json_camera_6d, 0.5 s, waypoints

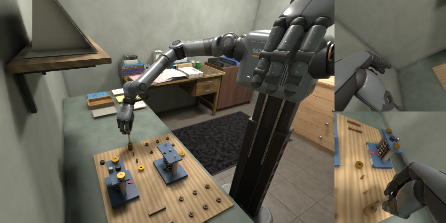R -200 99 938, -1 88 48, -29 45 -84, 10, tips 16 34 124, 25 60 125, 6 61 124, -13 40 65. L 191 -63 303, -1 88 48, 76 -31 58, 96, tips 17 13 122, 29 -106 123, 6 -107 125, -18 -107 121. Base. Camera 674, 1 -88 -48
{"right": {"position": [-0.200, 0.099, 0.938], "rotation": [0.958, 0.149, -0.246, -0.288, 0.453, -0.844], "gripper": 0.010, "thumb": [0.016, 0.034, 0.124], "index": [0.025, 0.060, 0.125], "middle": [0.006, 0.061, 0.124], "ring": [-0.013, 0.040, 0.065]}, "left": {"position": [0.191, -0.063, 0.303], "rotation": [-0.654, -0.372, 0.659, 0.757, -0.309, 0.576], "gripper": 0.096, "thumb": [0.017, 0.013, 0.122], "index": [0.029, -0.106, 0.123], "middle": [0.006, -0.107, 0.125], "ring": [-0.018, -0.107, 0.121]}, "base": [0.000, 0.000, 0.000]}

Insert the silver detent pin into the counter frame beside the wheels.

{"right": {"position": [-0.197, 0.076, 0.923], "rotation": [0.958, 0.149, -0.246, -0.288, 0.453, -0.844], "gripper": 0.000, "thumb": [0.018, 0.046, 0.120], "index": [0.024, 0.052, 0.123], "middle": [0.006, 0.056, 0.123], "ring": [-0.013, 0.040, 0.060]}, "left": {"position": [0.191, -0.063, 0.303], "rotation": [-0.646, -0.372, 0.667, 0.763, -0.307, 0.569], "gripper": 0.096, "thumb": [0.017, 0.013, 0.122], "index": [0.029, -0.106, 0.123], "middle": [0.006, -0.107, 0.125], "ring": [-0.018, -0.107, 0.121]}, "base": [0.000, 0.000, -0.001]}
